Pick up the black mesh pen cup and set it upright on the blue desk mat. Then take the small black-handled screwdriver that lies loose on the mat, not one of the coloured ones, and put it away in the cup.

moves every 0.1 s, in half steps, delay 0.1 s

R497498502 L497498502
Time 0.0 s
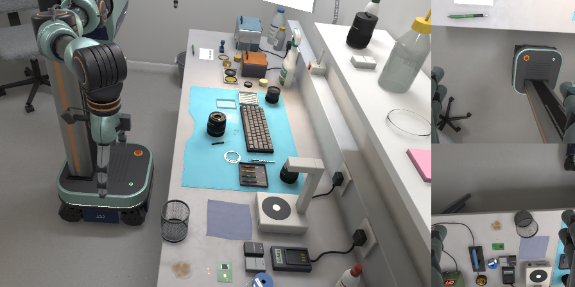C540 R459636384500600500499500600126t500425646i512574647m488574647e416596448 L470644668500600500501500400126t500575645i512426647m488426647e407571714

hold
L498500501
R498496501
hold
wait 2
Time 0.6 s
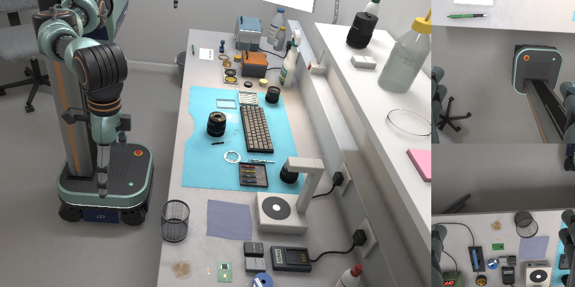C540 R459636384500600500499500600126t500425646i512574647m488574647e416596448 L470645668500600500501500400126t500575645i512426647m488426647e407570714

L497498502
hold
hold
R497494502 L498496501
R497486502e497492499 L498488501e499492503
R498474501e497480499 L497476502e502484506
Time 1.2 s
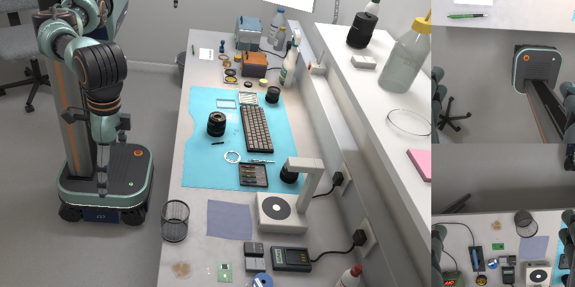C540 R459636384500600500499500600126t500425646i512574647m488574647e416596448 L470644668500600500501500400126t500575645i512426647m488426647e407570713

R499464503e500466500 L497466502e502470503
R498454504e501456502 L497456502e498454497
R497444502e504446502 L498446501e495442492
R497442499e505444504 L499444503e495442492
R498450501e503452501 L498452501e498452497
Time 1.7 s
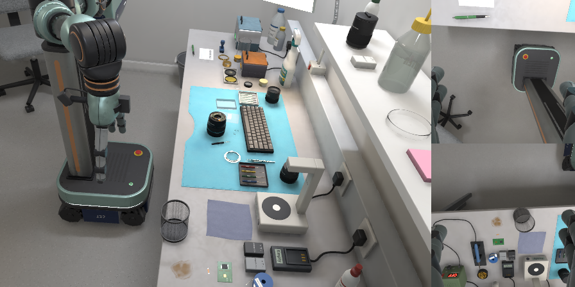C540 R459624384500600500499500600126t500425646i512574647m488574647e416586448 L470632668500600500501500400126t500575645i512426647m488426647e406560713

R499456503e500458500 L498458501e500458500
R497456502e500460500 L497458502e500460500
R497458502e500460500 L497460502e501462502
R497456502e500460500 L497458502e500460500
R498456501e500458500 L498458501e500458500
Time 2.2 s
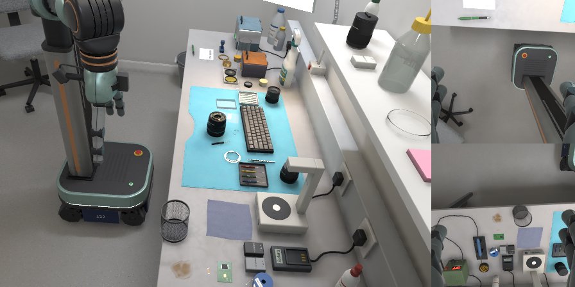C540 R459613384500600500499500600126t500425646i512574647m488574647e417573449 L470621668500600500501500400126t500575645i512426647m488426647e406548713

R498454501e500458500 L499456503e500458500
R497456502e500458500 L497458502e500458500
R497456502e500460500 L497458502e500460500
R497458502e499462498 L497460502e501462502
R497454502e500458500 L498456501e500458500
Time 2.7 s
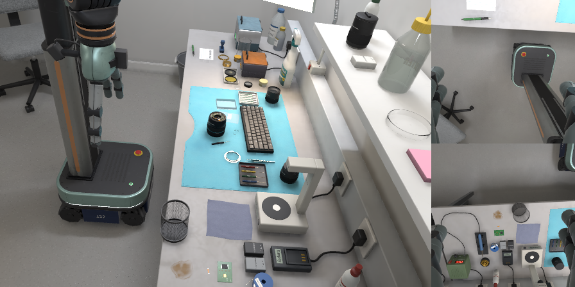C540 R459601384500600500499500600126t500425646i512574647m488574647e417562449 L470610668500600500501500400126t500575645i512426647m488426647e406537713

R497454502e500456500 L498456501e500456500
R498456501e500458500 L497458502e501460502
R498460501e497462499 L497460502e503464505
R497466502e495472496 L497468502e506474510
R498476504e495482496 L497480502e505484508
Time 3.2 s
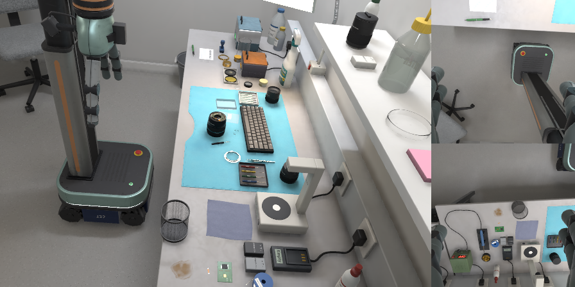C540 R459591384500600500499500600126t500425646i512574647m488574647e417551449 L470598668500600500501500400126t500575645i512426647m488426647e406526713

hold
L498496501
hold
hold
hold
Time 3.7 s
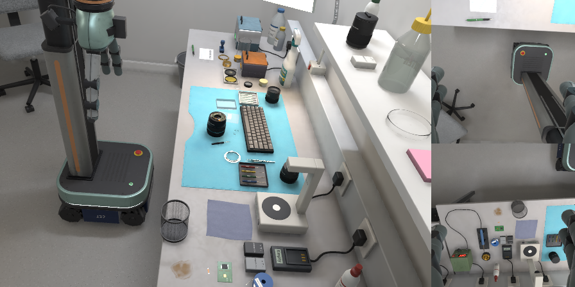C540 R459589384500600500499500600126t500425646i512574647m488574647e416549448 L470597668500600500501500400126t500575645i512426647m488426647e407523713

hold
R499498503499500498500
R508504502500502496500
R521512503500504493500
R535520504500506488500
R548528505499508484500
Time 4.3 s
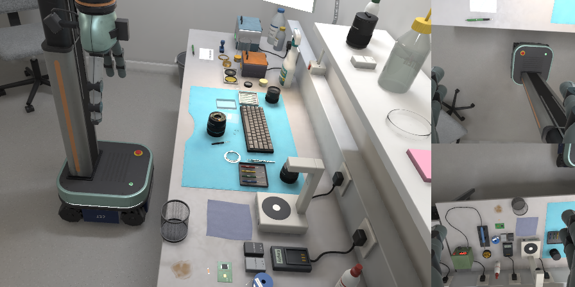C540 R462590384502600500500500600126t500425646i512574647m488574647e416549448 L470597668500600500501500400126t500575645i512426647m488426647e407523713

R560534509502512480500
R571538512504514476500
R579544516506518472500
R588548523510524468500
R594548528514528463500
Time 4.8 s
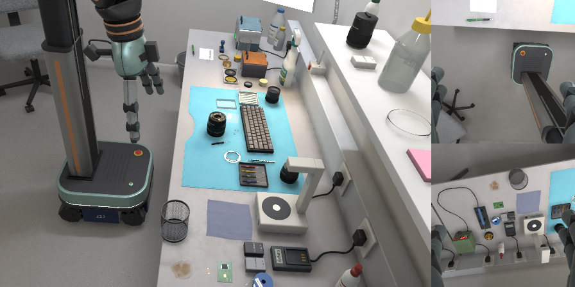C540 R480601386521598501512497599126t500425646i512574647m488574647e418554447 L470597668500600500501500400126t500575645i512426647m488426647e407523713

R597546534519532462500e502538496 Le502500499
R599546537525536461500e504534500
R594544540532540461500e504534500
R592542544538546459500e501542497 L498500504
R584540539544550461500e497542499 Le498504501
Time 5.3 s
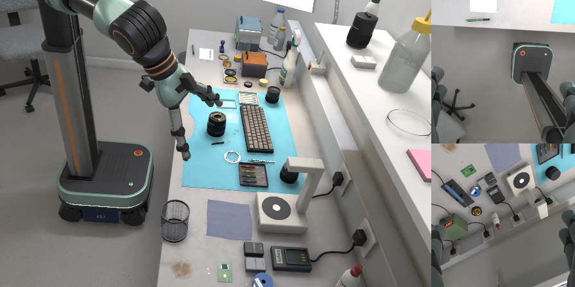C540 R507614395554584507537469588126t500425646i512574647m488574647e418564447 L470597668500600500501500400126t500575645i512426647m488426647e407523714

R576540537551554461500e497542499
R560538528556556465500e492544503
R551536520562562468500
R537542514565564471500
R523544507566564473500
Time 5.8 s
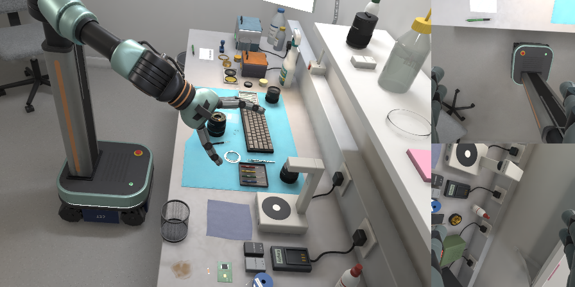C540 R527625403582557506552422536126t500425646i512574647m488574647e417575447 L470597668500600500501500400126t500575645i512426647m488426647e407523714

R507552500567564475500
R493556493567564479500
R481562488565564483500
R469566489561562485500
R460570490558562487500
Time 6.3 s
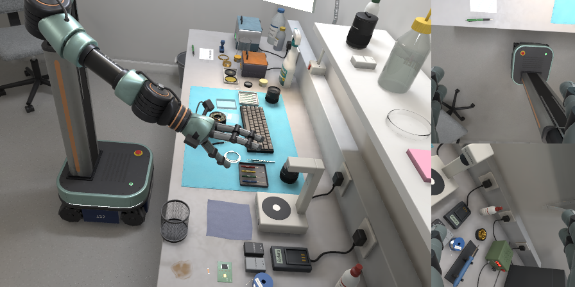C540 R529639402589542483531416456126t500425646i512574647m488574647e412585449 L470597668500600500501500400126t500575645i512426647m488426647e407523714

R453570489553558490500
R448570493550554492500
R444568497545550496500
R444562502538546497500
R448554504531540497500
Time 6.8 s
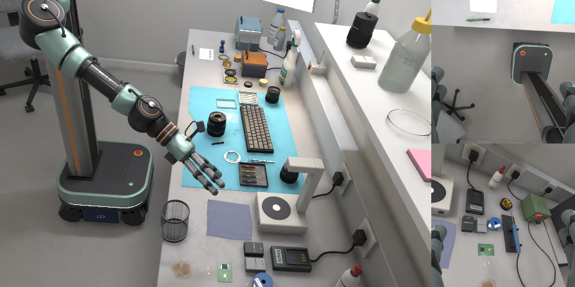C540 R516659399578548460488448415126t500425646i512574647m488574647e407593451 L470597668500600500501500400126t500575645i512426647m488426647e407523714

R454546505525534498500
R461536506521528499500
R470526505516520499500
R480516506510512501500
hold
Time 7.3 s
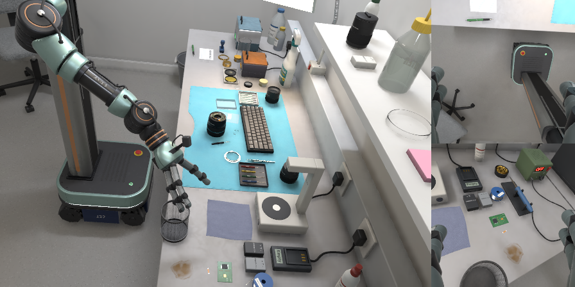C540 R505672400565557450461469413126t500425646i512574647m488574647e404596452 L470597668500600500501500400126t500575645i512426647m488426647e407523714

R496498500500502500500
hold
R498498501500500500500
hold
R495498503503502501500t500508500i500492500m500492500
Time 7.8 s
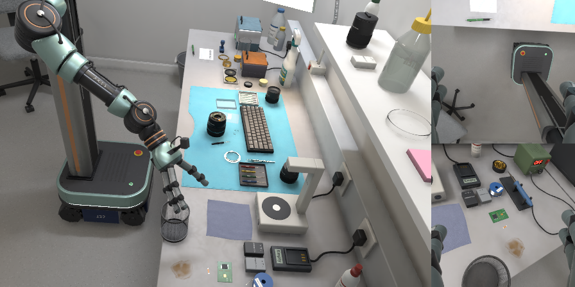C540 R504673400564558450459470414126t500425646i512574647m488574647e404596453 L470597668500600500501500400126t500575645i512426647m488426647e407523714

R490500504507504503500t500512500i500488500m500488500
R487506506511508507500t500511500i500489500m500489500
R483512511518514510500t500507500i500495500m500495500
R481514514522516512500t500505502i500496501m500496501
R477516517525518513500t500497500i500498500m500498500
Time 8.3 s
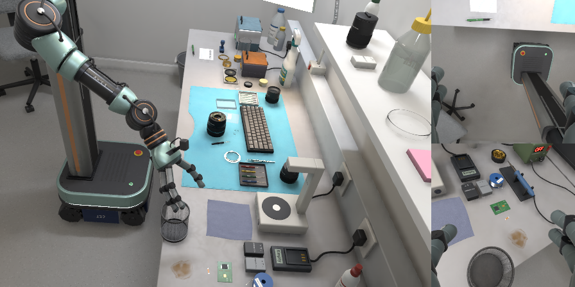C540 R502675401558565451455475414106t500438646i512561647m488561647e404594452 L470597668500600500501500400126t500575645i512426647m488426647e407523714

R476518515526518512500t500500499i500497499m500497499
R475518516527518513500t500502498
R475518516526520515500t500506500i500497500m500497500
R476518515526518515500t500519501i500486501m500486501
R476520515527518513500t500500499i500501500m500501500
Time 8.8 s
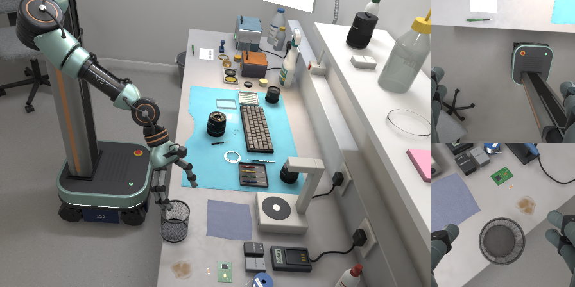C540 R495681405541582460443489419099t500441646i512557647m488557647e406593451 L470597668500600500501500400126t500575645i512426647m488426647e407523714

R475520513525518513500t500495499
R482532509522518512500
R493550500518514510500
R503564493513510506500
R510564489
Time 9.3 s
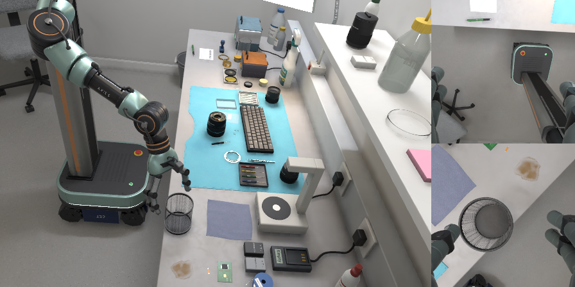C540 R491690408526593474431499428099t500441646i512558647m488558647e410604456 L470597668500600500501500400126t500575645i512426647m488426647e407523714

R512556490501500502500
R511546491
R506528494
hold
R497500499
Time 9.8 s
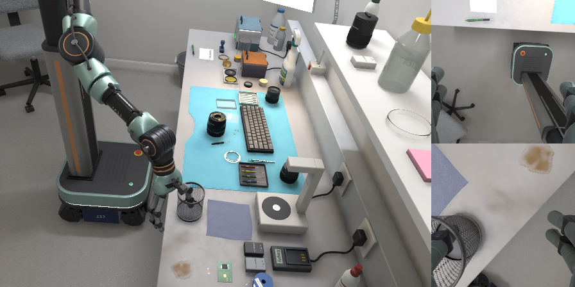C540 R494704405524594477430500428100t500441645i512558647m488558647e424616465 L470597668500600500501500400126t500575645i512426647m488426647e407523714

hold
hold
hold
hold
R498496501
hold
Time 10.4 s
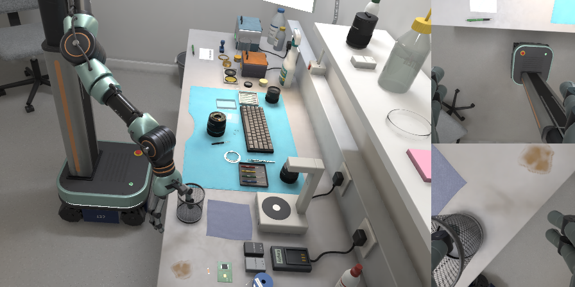C540 R494704405524594476430500429100t500441645i512558647m488558647e424616466 L470597668500600500501500400126t500575645i512426647m488426647e407523714

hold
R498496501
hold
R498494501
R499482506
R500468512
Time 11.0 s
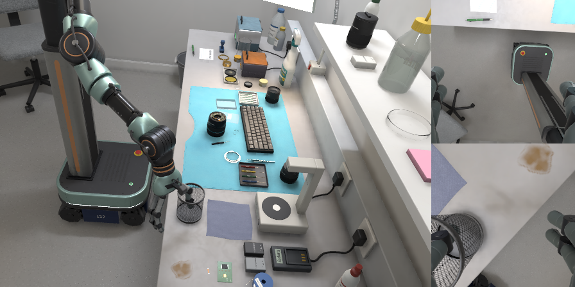C540 R493704405524594476430500429100t500441645i512558647m488558647e424616465 L470597668500600500501500400126t500575645i512426647m488426647e407523714

R499452517
R503440524
R511442536
R522454545
R530474552
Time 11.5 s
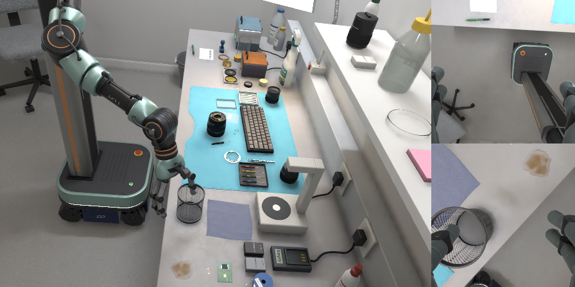C540 R495692411524594476430500429100t500441645i512558647m488558647e415609459 L470597668500600500501500400126t500575645i512426647m488426647e407523714

R535494551
R529518543
R519538526
R509550514
R502550506
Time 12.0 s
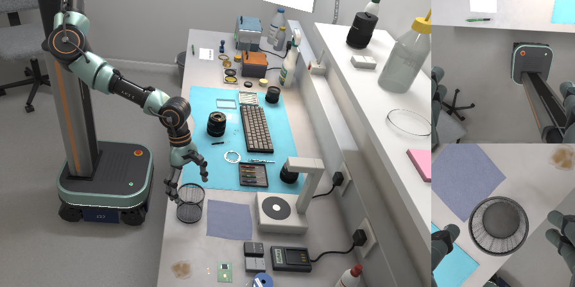C540 R503693422524594476430500429100t500441645i512558647m488558647e418615464 L470597668500600500501500400126t500575645i512426647m488426647e407523714

R497544502
R497536502
R498518501
R498506501
hold
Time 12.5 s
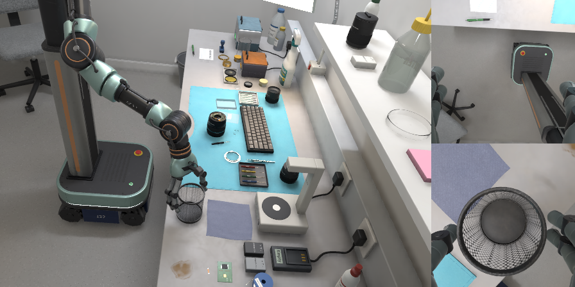C540 R503704423524594476430500429100t500441645i512558647m488558647e422621470 L470597668500600500501500400126t500575645i512426647m488426647e407523714

hold
Rt500507500i500496500m500496500
Rt500515499i500488500m500488500
Rt500513500i500488500m500488500
Rt500507500i500489498m500489498
Rt500495501i500495500m500495500
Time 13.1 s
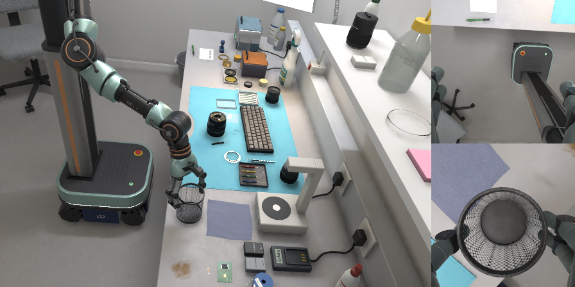C540 R503704423524594476430500429076t500453645i512547647m488547647e422621470 L470597668500600500501500400126t500575645i512426647m488426647e407523714

Rt500497501i500497501m500497501
Rt500512500i500488500m500488500
Rt500531495i500476494m500476494
Rt500533493i500474493m500474493
Rt500531494i500477492m500477492
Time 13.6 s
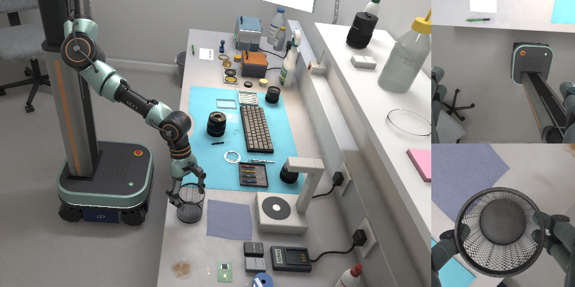C540 R503704422524594476430500429070t500453646i512541646m488540646e422621470 L470597668500600500501500400126t500575645i512426647m488426647e407523714

R498496501t500528495i500479493m500480493
R498486501t500524497i500482495m500483495
R497474499t500521497i500484496m500485496
R497470499t500518498i500486497m500487497
R498472501t500515499i500488498m500488498
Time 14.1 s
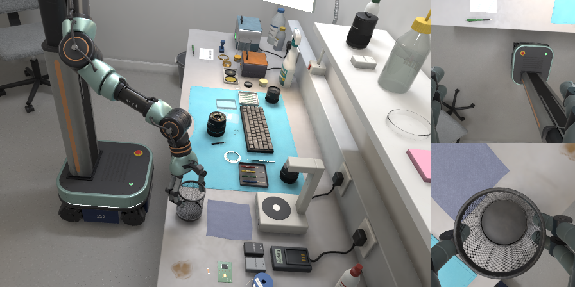C540 R503701422524594476430500429070t500453645i512541643m488540643e421620468 L470597668500600500501500400126t500575645i512426647m488426647e407523714

R498480501t500514499i500489498m500490498
R498490501t500512500i500490499m500491499
Ri500491499
Rt500511499m500492499
R499498503t500510499i500492499
R502498518500496500500m500493499
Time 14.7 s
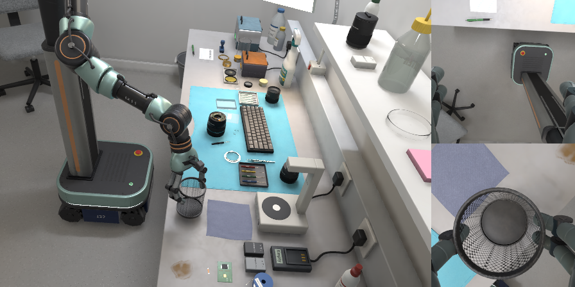C540 R503698422524594476430500429071t500452645i512541643m488541643e420618467 L470597668500600500501500400126t500575645i512426647m488426647e407523714

R506496536500490500500
R513496562500482500500t500510500i500493499
R519496583499478498500
R520496596500474500500
R521496600502472499500
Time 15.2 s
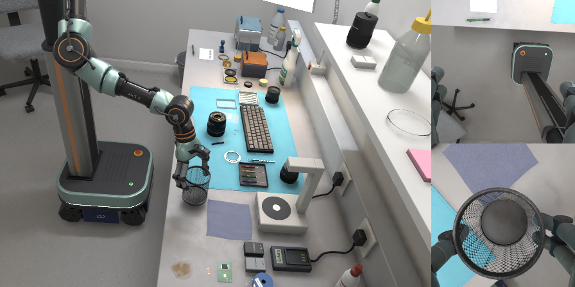C540 R507698437527594479441500420072t500452645i512541643m488541643e417621469 L470597668500600500501500400126t500575645i512426647m488426647e407523714

R523496604502472499500
R523498601500472500500
R522504590500474500500
R516512578500478500500
R510520550502486499500
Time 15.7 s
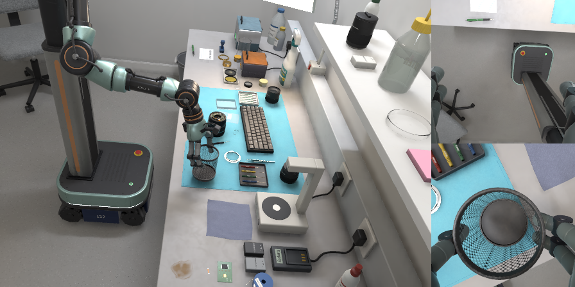C540 R514699463532594487463500407072t500452645i512541643m488541643e417629478 L470597668500600500501500400126t500575645i512426647m488426647e407523714

R504524521m500494500
R499518506
hold
R497500499500500500500m500493499
R497498499
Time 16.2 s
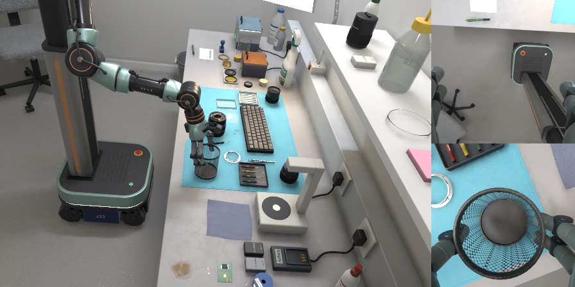C540 R515703468532594489467500406072t500452645i512541643m488541643e418633484 L470597668500600500501500400126t500575645i512426647m488426647e407523714

Rt500507500i500494500m500494500
Rt500502500i500498500m500498500
Rt500499500i500501501m500501501
Rt500498500i500502503m500502503
Rt500497500i500503503m500504503
Rt500496500i500504502m500504502
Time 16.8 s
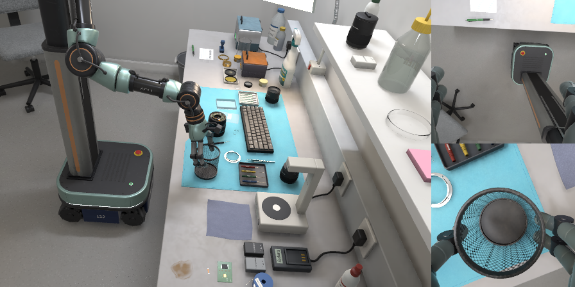C540 R515703468532594489467500406075t500450645i512543644m488543644e418633484 L470597668500600500501500400126t500575645i512426647m488426647e407523714

Rt500493500i500510501m500510501
Rt500496500
hold
Rm500503500
hold
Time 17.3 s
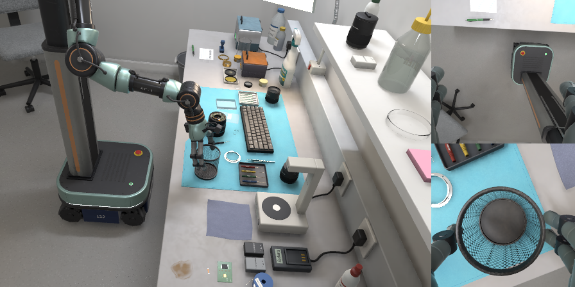C540 R515703468532594489467500406092t500445645i512554647m488554647e418633484 L470597668500600500501500400126t500575645i512426647m488426647e407523714

hold
R498496501
R496482500
R494466502
R491444501
R489432502
R489438502
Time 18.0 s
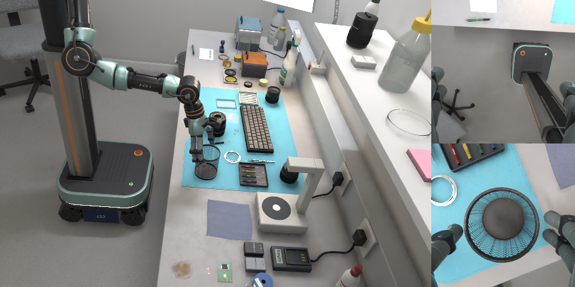C540 R514696468532594489466500406092t500445645i512554647m488554647e416631480 L470597668500600500501500400126t500575645i512426647m488426647e407523714

R492456503
R494476502
hold
hold
R500498500
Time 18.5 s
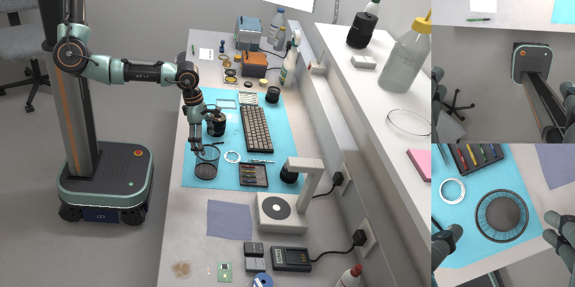C540 R512687469532594489467500406092t500445645i512554647m488554647e414627475 L470597668500600500501500400126t500575645i512426647m488426647e407523714

R501498502500498500500t500506500i500496500m500496500
R501500509499494503500t500514496i500488497m500489498
R503502517498488504500t500512496m500489497
R506504525499482506500t500507496i500487490m500487491
R509504530500478507500t500505495i500486486m500486485
